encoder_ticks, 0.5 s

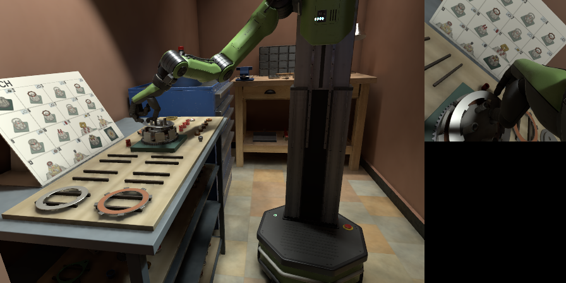R joints 20 39 78 -84 63, 509 -548 910, -1 -7 -100, 29 -95 6, 0, tips 17 34 106, 18 56 108, 7 43 70, -10 41 61. Torso joints 762. Base. Camera 1240 -11 1121, -88 -36 -31, -36 93 -5
2276,2495,2939,1090,2767,0,17,34,106,18,56,108,7,43,70,-10,41,61,762,0,0,2048

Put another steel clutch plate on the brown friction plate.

2274,2491,2931,1101,2769,0,18,39,104,19,54,107,7,43,70,-10,41,61,762,0,0,2048
